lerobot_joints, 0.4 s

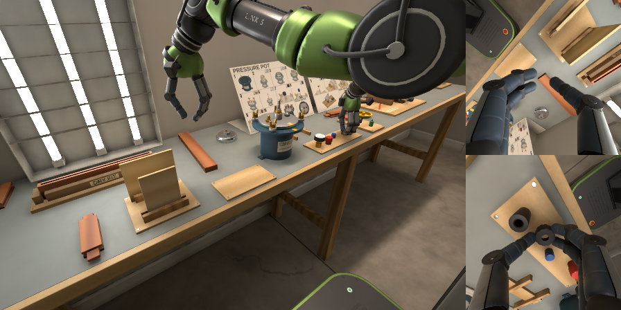R joints 12 -9 82 -18 -39 -151, 423 -311 37, -5 3 -100, -86 50 5, 21, tips 0 -19 145, 12 20 146, -12 19 146. L joints 11 -6 114 -20 -73 -149, 463 333 243, 0 0 -100, 75 67 0, 19, tips 0 18 145, 12 -18 147, -12 -17 147. Torso joints 835. Base. Camera -44 535 428, 73 -46 -50, -55 -83 -4
{"right_j1.pos": 11.8, "right_j2.pos": -8.6, "right_j3.pos": 81.5, "right_j4.pos": -17.7, "right_j5.pos": -38.7, "right_j6.pos": -151.1, "right_grip.pos": 17, "right_thumb_x.pos": 0.0, "right_thumb_y.pos": -18.9, "right_thumb_z.pos": 144.7, "right_index_x.pos": 11.5, "right_index_y.pos": 20.1, "right_index_z.pos": 146.2, "right_middle_x.pos": -11.5, "right_middle_y.pos": 18.6, "right_middle_z.pos": 146.3, "left_j1.pos": 11.2, "left_j2.pos": -6.2, "left_j3.pos": 113.6, "left_j4.pos": -20.2, "left_j5.pos": -72.6, "left_j6.pos": -149.4, "left_grip.pos": 15, "left_thumb_x.pos": 0.0, "left_thumb_y.pos": 18.1, "left_thumb_z.pos": 145.4, "left_index_x.pos": 11.5, "left_index_y.pos": -17.9, "left_index_z.pos": 146.7, "left_middle_x.pos": -11.5, "left_middle_y.pos": -17.4, "left_middle_z.pos": 146.9, "t1.pos": 835.0, "forward.pos": 0.0, "left.pos": 0.0, "turn_left.pos": 0.0}

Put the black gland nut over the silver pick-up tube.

{"right_j1.pos": 11.6, "right_j2.pos": -12.4, "right_j3.pos": 101.0, "right_j4.pos": -13.7, "right_j5.pos": -53.9, "right_j6.pos": -156.8, "right_grip.pos": 5, "right_thumb_x.pos": 0.0, "right_thumb_y.pos": -6.2, "right_thumb_z.pos": 140.1, "right_index_x.pos": 11.5, "right_index_y.pos": 10.0, "right_index_z.pos": 143.3, "right_middle_x.pos": -11.5, "right_middle_y.pos": 9.3, "right_middle_z.pos": 143.3, "left_j1.pos": 11.2, "left_j2.pos": -6.2, "left_j3.pos": 113.6, "left_j4.pos": -20.2, "left_j5.pos": -72.6, "left_j6.pos": -149.4, "left_grip.pos": 15, "left_thumb_x.pos": 0.0, "left_thumb_y.pos": 18.0, "left_thumb_z.pos": 145.2, "left_index_x.pos": 11.5, "left_index_y.pos": -17.8, "left_index_z.pos": 146.7, "left_middle_x.pos": -11.5, "left_middle_y.pos": -17.3, "left_middle_z.pos": 146.9, "t1.pos": 835.0, "forward.pos": -0.1, "left.pos": 0.1, "turn_left.pos": 0.0}
